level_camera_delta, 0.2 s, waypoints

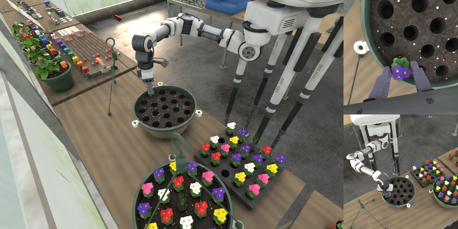R -130 546 691, 1 100 0, 14 0 -99, 39. Base. Camera 1557, -4 73 68, 100 5 0

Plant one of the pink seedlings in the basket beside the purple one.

R509468491500500500503 B500500500
